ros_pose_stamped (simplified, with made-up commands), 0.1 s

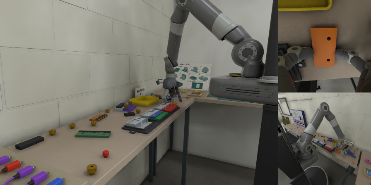R 509 -109 804, 0 -2 -100, 8 -100 2, 44, tips 0 -35 158, 30 117 163, 0 32 160, -30 117 163. Base. Camera -129 963 1085, 64 -75 -17, -76 -65 1
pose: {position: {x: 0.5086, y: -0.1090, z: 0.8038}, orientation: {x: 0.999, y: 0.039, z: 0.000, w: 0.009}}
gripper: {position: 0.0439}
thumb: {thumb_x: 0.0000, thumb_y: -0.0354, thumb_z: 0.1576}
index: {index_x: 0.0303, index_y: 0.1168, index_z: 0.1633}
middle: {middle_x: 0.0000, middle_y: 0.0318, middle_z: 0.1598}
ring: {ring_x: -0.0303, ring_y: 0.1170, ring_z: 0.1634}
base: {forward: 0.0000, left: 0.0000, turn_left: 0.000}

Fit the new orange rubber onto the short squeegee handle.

pose: {position: {x: 0.5075, y: -0.1082, z: 0.8067}, orientation: {x: 0.999, y: 0.040, z: -0.002, w: 0.009}}
gripper: {position: 0.0276}
thumb: {thumb_x: 0.0000, thumb_y: -0.0316, thumb_z: 0.1569}
index: {index_x: 0.0303, index_y: 0.1099, index_z: 0.1686}
middle: {middle_x: 0.0000, middle_y: 0.0269, middle_z: 0.1583}
ring: {ring_x: -0.0303, ring_y: 0.1099, ring_z: 0.1687}
